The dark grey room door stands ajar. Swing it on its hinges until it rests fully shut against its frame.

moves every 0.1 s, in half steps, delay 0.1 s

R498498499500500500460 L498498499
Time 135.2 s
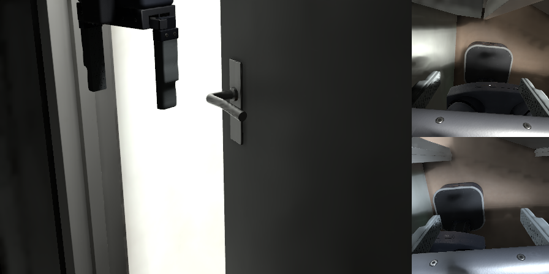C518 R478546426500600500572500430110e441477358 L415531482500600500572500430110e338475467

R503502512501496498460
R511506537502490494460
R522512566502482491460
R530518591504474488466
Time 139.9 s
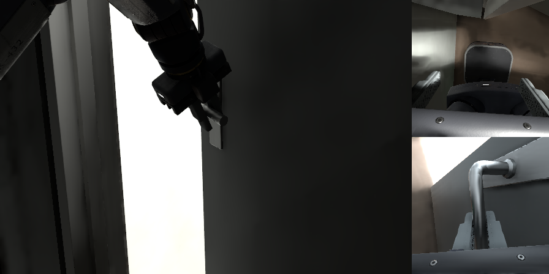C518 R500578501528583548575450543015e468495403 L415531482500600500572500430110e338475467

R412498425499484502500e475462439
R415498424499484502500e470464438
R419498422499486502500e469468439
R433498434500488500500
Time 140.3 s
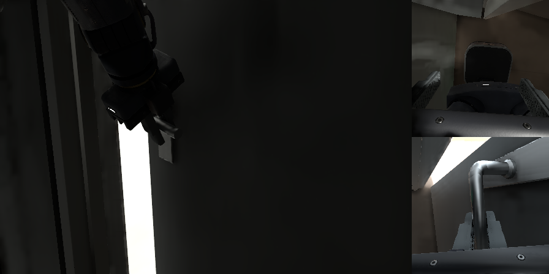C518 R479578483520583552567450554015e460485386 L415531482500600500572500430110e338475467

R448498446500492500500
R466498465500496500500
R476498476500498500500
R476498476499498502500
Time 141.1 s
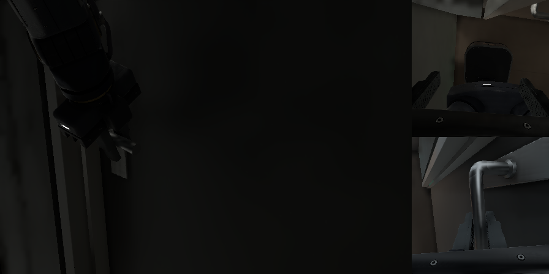C518 R468578471516583553562450560015e455481377 L415531482500600500572500430110e337475467

hold
R492498494499500502540
R497498498499500502540
R498498499500502500540
R501496498500502500539
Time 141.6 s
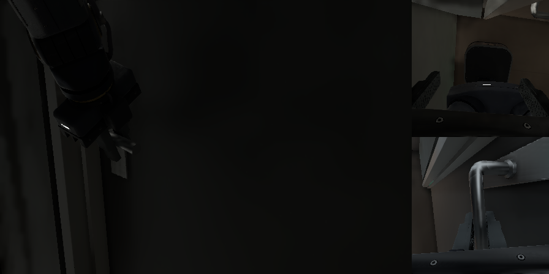C518 R468578471515583553562450561021e456481377 L415531482500600500572500430110e337475467

R501496498
R501490496 L500500500
R497478488
R494464475502500497500
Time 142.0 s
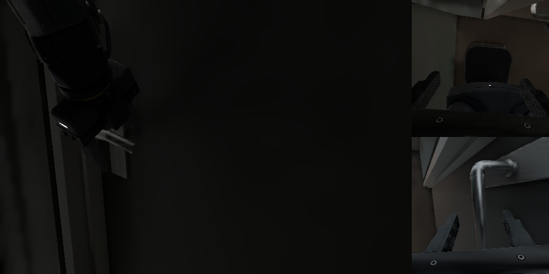C518 R468577470516584553563450560060e455481376 L415531482500600500572500430110e338475467

R491448460507500495500
R494436447509500492500
R498434442512500489500 L498498499
R500442446511500486500
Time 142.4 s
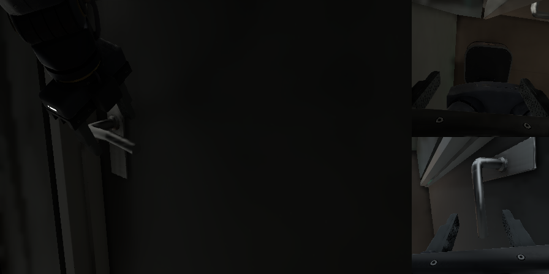C518 R467565461520580557560444557060e442478359 L415531482500600500572500430110e338475467

R500458459510500487500
R501472473509500492500
R500486484
R499494494501500498500
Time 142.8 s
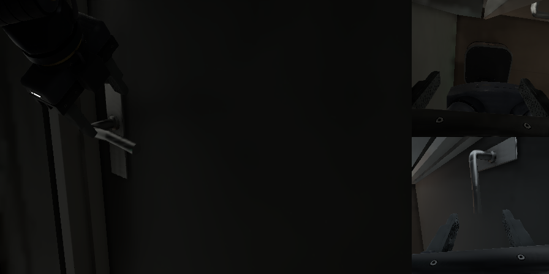C518 R467557453525574563556436553060e432477350 L415531482500600500572500430110e338475467

hold
hold
hold
hold
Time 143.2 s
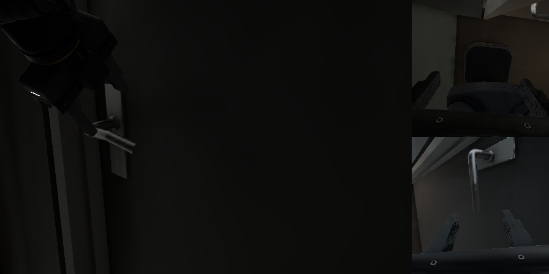C518 R467557453526574562555436553060e432477350 L415531482500600500572500430110e338475467

hold
hold
hold
hold
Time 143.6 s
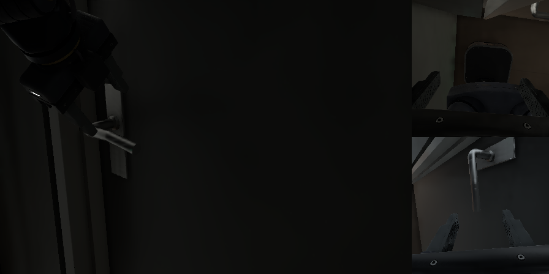C518 R467557453526574562555436553060e432477350 L415531482500600500572500430110e338475467

hold
hold
hold
hold
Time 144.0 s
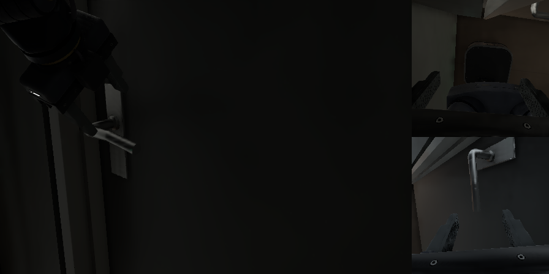C518 R467557453526574562555436553060e432477350 L415531482500600500572500430110e338475467

done
